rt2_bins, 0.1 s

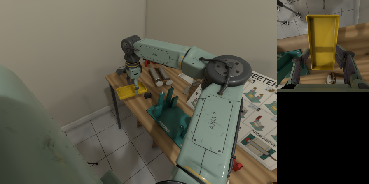R 590 411 900, 1 0 -100, 44 90 0, 76. Base. Head 41 44. Camera 219 54 1352, 55 47 -69, 65 -76 0

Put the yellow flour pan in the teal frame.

0 128 122 140 128 128 113 111 128 128 128 128 128
